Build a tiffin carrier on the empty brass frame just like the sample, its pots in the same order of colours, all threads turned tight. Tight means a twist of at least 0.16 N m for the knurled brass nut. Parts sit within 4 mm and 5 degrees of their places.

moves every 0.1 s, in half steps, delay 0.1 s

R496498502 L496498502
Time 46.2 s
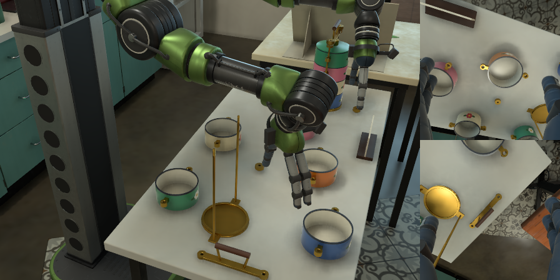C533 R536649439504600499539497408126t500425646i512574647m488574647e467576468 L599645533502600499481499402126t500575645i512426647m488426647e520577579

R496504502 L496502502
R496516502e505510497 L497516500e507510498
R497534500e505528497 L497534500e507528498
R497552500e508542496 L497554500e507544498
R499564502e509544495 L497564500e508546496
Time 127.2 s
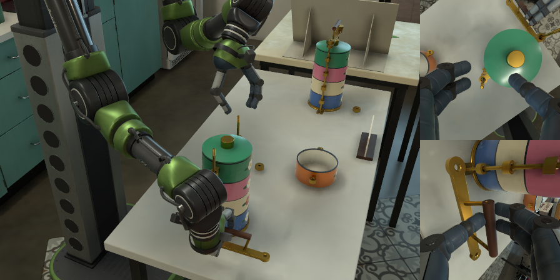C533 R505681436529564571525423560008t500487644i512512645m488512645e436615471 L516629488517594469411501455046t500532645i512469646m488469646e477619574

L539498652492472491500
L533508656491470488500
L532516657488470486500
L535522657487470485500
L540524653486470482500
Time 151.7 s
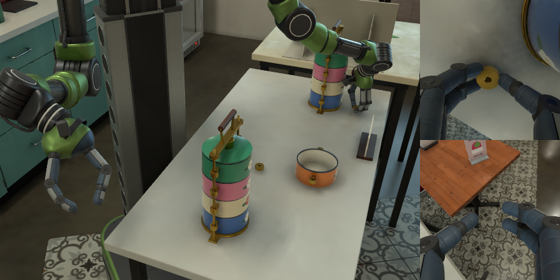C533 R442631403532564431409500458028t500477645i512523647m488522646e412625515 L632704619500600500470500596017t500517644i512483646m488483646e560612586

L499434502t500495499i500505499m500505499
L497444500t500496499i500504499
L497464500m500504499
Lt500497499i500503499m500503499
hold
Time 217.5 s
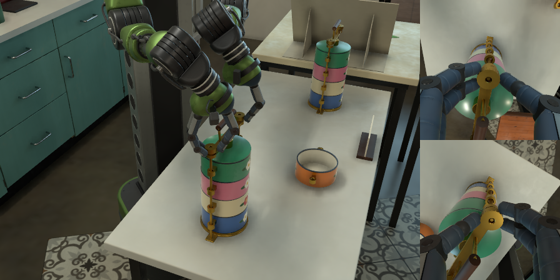C533 R498639457500600500401500483020t500481645i512518647m488518647e446598533 L515640491500600500594500466021t500519645i512481646m488481647e510603582

Rt500514495i500489496m500488496 Lt500490497i500508498m500508498
Rt500521491i500482494m500482493 Lt500481492i500514495m500515494
Rt500521490i500482493m500482492 Lt500478489i500517493m500518492
Ri500482493m500482493 L500498503500508500500t500479490
L500498503500544500500m500518493
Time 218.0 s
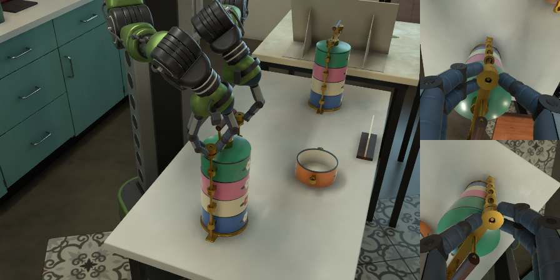C533 R498640457500600500402500481016t500484644i512517646m488517646e447598532 L515639492500600500594500467017t500517644i512483646m488483646e510603581

L499498502499588502500
L498498503499620502500
R500496503498508499500 L499496504498626499500i500518493m500515494
R500496503500546500500 L502496504498594499500
R499496502500588500500 Lt500480491m500510495
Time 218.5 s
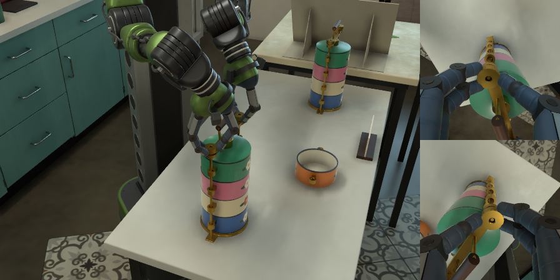C533 R498640457500600500402500481016t500484644i512517646m488517646e447598532 L515640491500600501561501421015t500517644i512483646m488488645e513608588

R500496500500622500500
R503496500498628499500t500517493i500487495m500482493 Li500520492m500506497
R504496501497594498500t500514495i500493498m500483494 L502496504499502502500
Rt500515494i500493497m500479492
R505496504t500517492i500492496m500476490 Lt500483493i500519493m500504499
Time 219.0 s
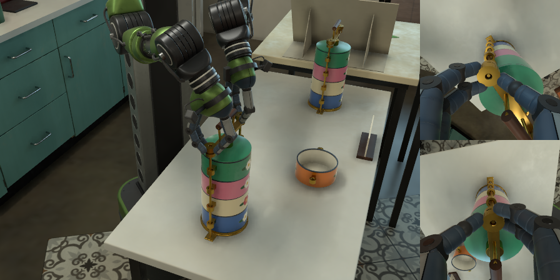C533 R497639456500600501414499551014t500485644i512512645m488520647e446605540 L515640491500600501542500409013t500516644i512482646m488490644e514609590

Rt500518492m500475490 L502496504t500488495i500516494m500501500
Rt500517492i500494497 Li500517494
Lt500486494i500519493m500503498
Ri500495498m500475489 Lt500483493i500521492m500505497
Lt500481492i500522491m500507497
L502496507
Li500523490
Lt500484493i500522491m500505498
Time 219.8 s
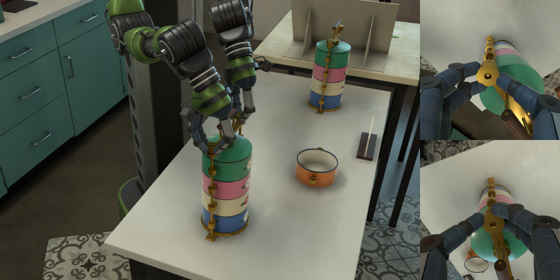C533 R498639456500600500418500557013t500485643i512510644m488520647e446606541 L515639491500600500542500409013t500515644i512481646m488490645e514610590

Lt500483492
Rt500518492m500474489 Lt500482492i500523491m500506498
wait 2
Rt500509496i500497499m500486495 Lt500491497i500512496m500503499
Rt500499500i500499500m500499500 L502496504t500500499i500501500m500500499
Rt500498500i500502500m500501500 Lt500501500i500499500m500498500
Rt500498500i500503500m500502500 Lt500502500i500497500m500497500
Rt500497500i500504500m500503500 Lt500503500i500496500m500496500
Rt500497500i500504500m500503500 Lt500505500i500495500m500490501
Rt500497500i500504500 Lt500506501i500498500m500488501
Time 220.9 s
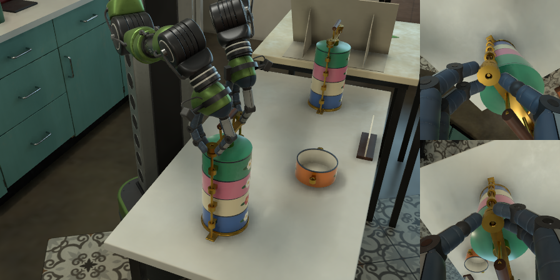C533 R498639456500600500418500557019t500482644i512513645m488523647e446606542 L515639491500600500542500409019t500519644i512478647m488487645e514610590

Rt500499500m500501500 Lt500505501m500488501
Lt500502501i500501500m500495501
Rt500501500
Lm500501500
hold
Lm500501500
hold
Ri500499500
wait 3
Ri500499499
hold
L502500501
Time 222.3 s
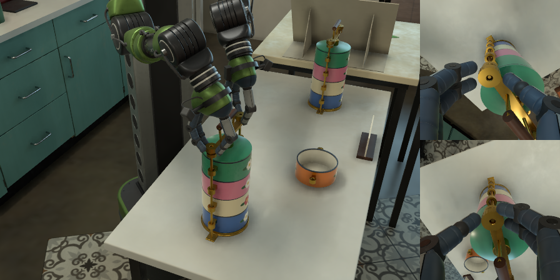C533 R498639456500600500418500557023t500480644i512516644m488525647e446606542 L515639491500600500542500409031t500525645i512476647m488476647e514610590

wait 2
L500498503
hold
Rt500496501i500505501m500503500 Lt500503500i500498500m500498500
Rt500493501i500510502
Rt500492501i500513502m500503499 Lt500502500i500498500m500498500
hold
Ri500504501
